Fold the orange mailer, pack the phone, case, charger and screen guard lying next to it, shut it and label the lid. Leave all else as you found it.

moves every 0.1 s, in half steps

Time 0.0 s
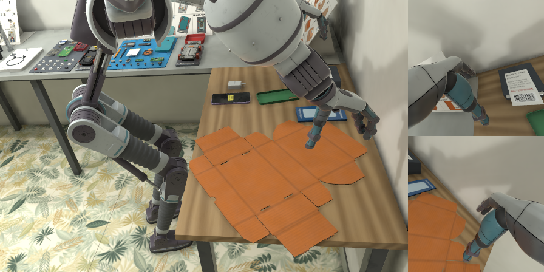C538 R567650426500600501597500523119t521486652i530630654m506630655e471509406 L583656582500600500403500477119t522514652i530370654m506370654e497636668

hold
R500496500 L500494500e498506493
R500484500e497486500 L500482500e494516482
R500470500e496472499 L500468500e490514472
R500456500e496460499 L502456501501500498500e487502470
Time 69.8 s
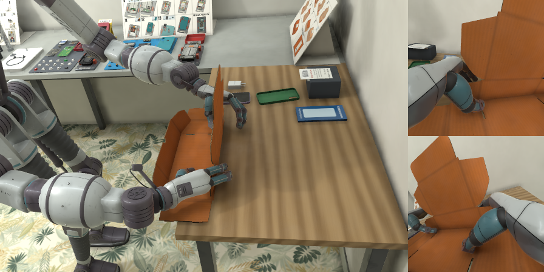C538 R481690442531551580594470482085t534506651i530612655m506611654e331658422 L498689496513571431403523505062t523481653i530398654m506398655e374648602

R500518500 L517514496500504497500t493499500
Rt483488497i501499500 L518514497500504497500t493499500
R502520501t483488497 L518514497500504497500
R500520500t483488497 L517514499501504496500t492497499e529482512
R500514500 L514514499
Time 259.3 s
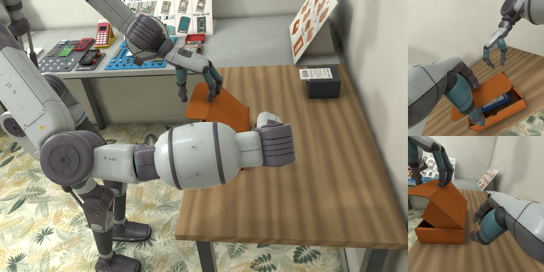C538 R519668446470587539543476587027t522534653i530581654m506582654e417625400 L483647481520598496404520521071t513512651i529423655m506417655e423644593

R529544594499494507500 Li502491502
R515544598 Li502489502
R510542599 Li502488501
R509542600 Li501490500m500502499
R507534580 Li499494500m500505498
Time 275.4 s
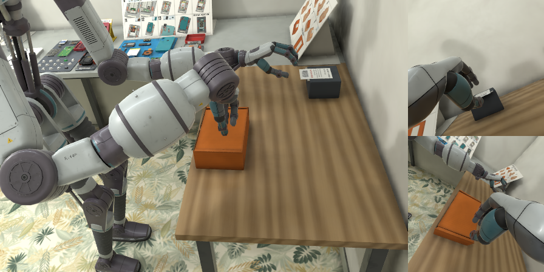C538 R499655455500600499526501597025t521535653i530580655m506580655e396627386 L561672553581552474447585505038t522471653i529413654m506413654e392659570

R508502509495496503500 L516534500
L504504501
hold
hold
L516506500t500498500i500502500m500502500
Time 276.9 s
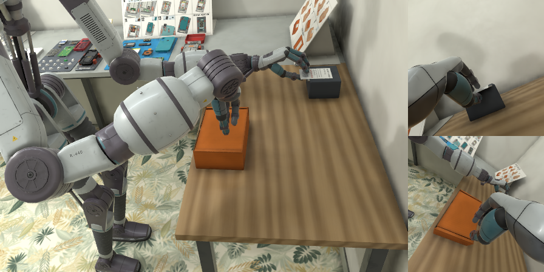C538 R499655456499600498525502597025t521535653i530580655m506580655e398627387 L573676553581552474447585505010t521460653i529429655m506429655e405656562

Lt500496500i500505500m500505500
Lt500496500i500505500m500505500
Lt500496500i500505500m500501500
Lt500495500i500504500
Lt500495500
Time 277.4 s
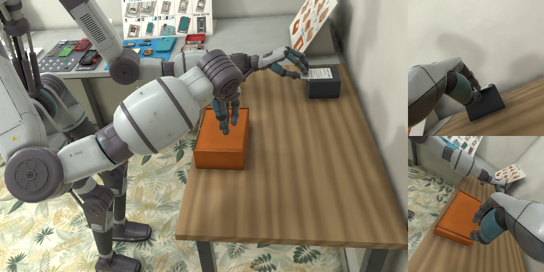C538 R499655456499600498525502597025t521535653i530580655m506580655e398627387 L573676553581552474447585505004t522456654i529434655m506430655e405656562

Lt500499500m500502499
Lt500495498i500505498m500504498
Lt501491497i500508497m500505498
Lt501488496i500509496m500505498
hold
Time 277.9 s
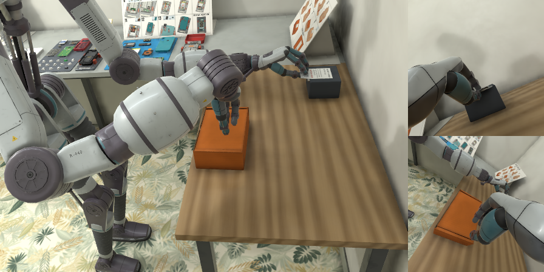C538 R499655456499600498525502597025t521535653i530580655m506580655e398627387 L573675553581552474448585505000t522454653i530435655m506432655e405656562

hold
L504488498t501488496i499511496m501506497
L508470499t501487496i499512496
L511456499
L513448498e507498532
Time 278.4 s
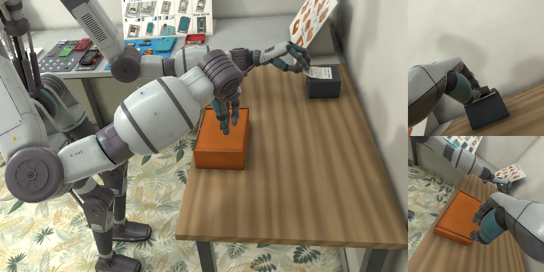C538 R499655456499600498525502597025t521535653i530580655m506580655e399627387 L575669552581552474447585505000t522451652i529437654m506434654e406655566

L517432496t501491497i500509496m500503499e512494553
L518414489t501493498i500507497e515486590
L490424472t501492498e498484615
L453454451500502497500t501491497i499509497e476484622
L424486434t501489496i499510496m500504498e459492597
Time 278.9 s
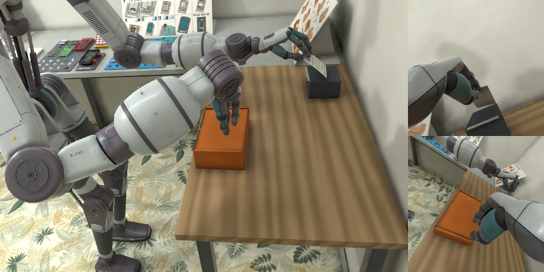C538 R499655456499600498525502597025t521535653i530580655m506580655e398627387 L571655546581552475447585506000t522452652i529437655m506434654e406652590

L418492429t501488496e455500559
L418494426t502487496i500511496m500505498e452506527
L418500429499504502500e451510513
L419500432e451512505
L420498433500502500500e452512498
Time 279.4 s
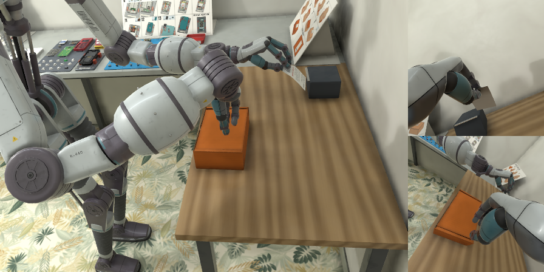C538 R499655455499600498525502597025t521535653i530580655m506580655e399627387 L550654528581552473447585506000t522452652i530437655m506434654e395653600

L420500433
L420500433500502500500
L420500431
L420500431t501488496i499510496m501504499e450514478
L420500431500502500500t501490497i499509496m500503499e449514477
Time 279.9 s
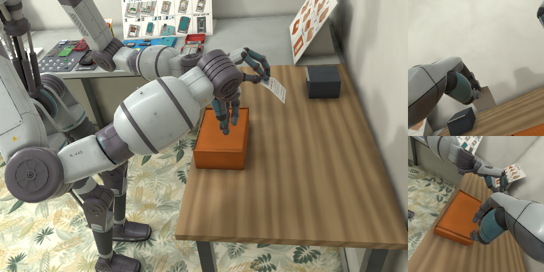C538 R499655456499600498525502597025t521535653i530580655m506580655e398627387 L530654511581552473447585506000t522452652i530437655m506434654e382657596

L420500433t501491497i499508496e449514474
L420502433500502500500i499507497e445514468
L420500433t501492497e445512466
L419500432498502499500i500508497e444510464
L420500433e450506470
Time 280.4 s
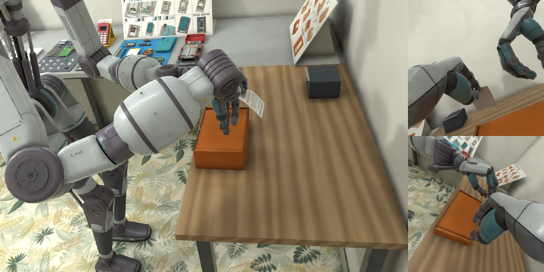C538 R499655456499600498525502597025t521535653i530580655m506580655e399627387 L509654494581552472448585507000t522452652i530437654m505434654e368660588

L421502432500502500500t501491498e460504479
L421500432e466502484
L419502432500502500500t501491497e469502487
L423500436t501491497i499509497e481500494
L452500458500502500500e496500502
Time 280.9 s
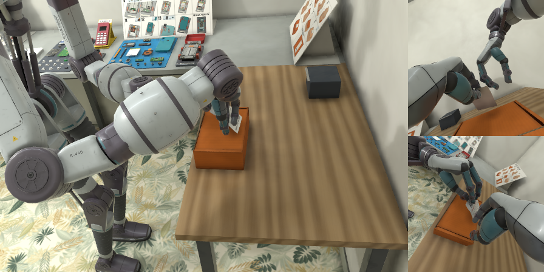C538 R499655456499600498525502597025t521535653i530580655m506580655e399627387 L489653477580552471448585507000t522452652i530437655m505434654e360660584

hold
L500502500t501489496i499509496m501503498
Lt501491497i499508496
Lm501502499
Li500508497
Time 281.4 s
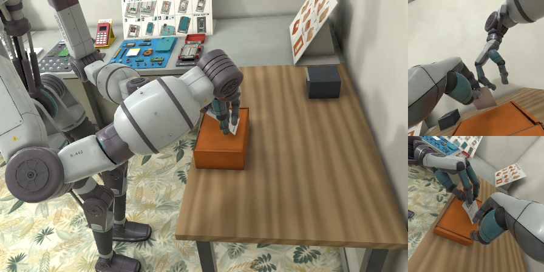C538 R499655456499600498525502597025t521535653i530580655m506580655e399627387 L488654476580552471448585508000t522452652i529437654m506434654e360660584

hold
L503500500
hold
L503500500
hold
hold
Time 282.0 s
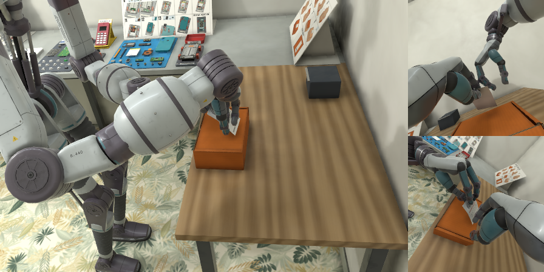C538 R499655456499600498525502597025t521535653i530580655m506580655e399627387 L489654476580552470448585508000t522452652i530437654m506434654e360660584

hold
R503510518 L503518500
R504520535 L506534500
R506526548 L497544500
R508524546 L486542504
R506524545501498498500 L479542503
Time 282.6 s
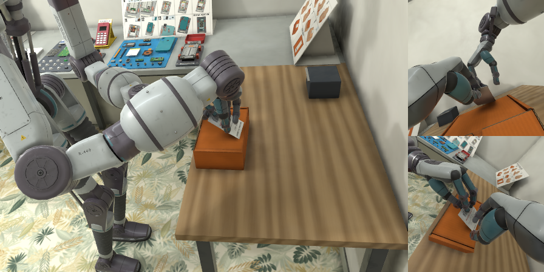C538 R501659464499600498525502597025t521535653i530580655m506580655e401630391 L488661477580552471448585508000t522452652i530437654m506434654e359660585

R505524544 L482538503
R506524545 L484536500
R506526542 L486534501
R505528528 L490522502
R501528511
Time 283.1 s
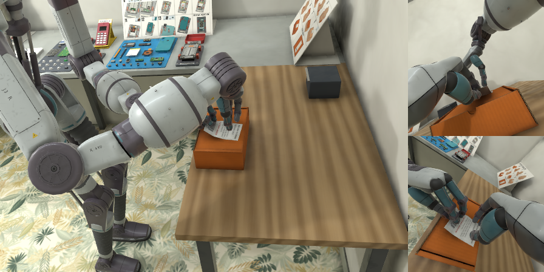C538 R502666474499600498524502597025t521535653i530580655m506580655e403633398 L484669477580552471448585508000t522452652i530437654m506434654e358660587

R500528500 L500502500
R498528499
R500528497
R500526500
R500520500
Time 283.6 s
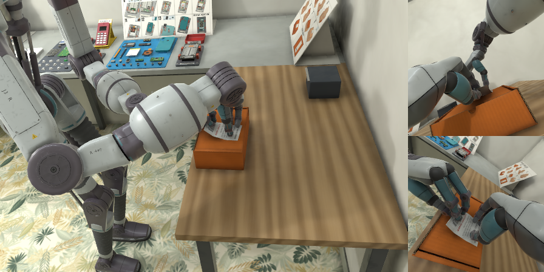C538 R502672474500600499524501597024t521535653i530579654m506580655e401634399 L484670477580552470448585508000t522452652i530437655m506435654e358660587

hold
Ri500503501 Lt501489497i499510496
Ri500504501m500501500 Lt502488496i499511495m500502499
Lt502486496i499512495m500503499
Ri501505501 Lt502486495
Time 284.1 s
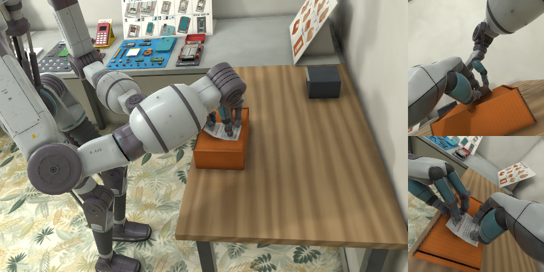C538 R502672474500600499524501597023t521535653i530578654m506580654e401634399 L484670477580552470448585508000t522452653i529437654m506435654e358660587

Rm500501501 Lt501489496i500509496
Ri501505502 Lt500497499i500503499m500501500
Ri500506502 Lt500501500i500499500m500499500
Rm500502501
Ri500507502 Lt500501500i500499500m500498500
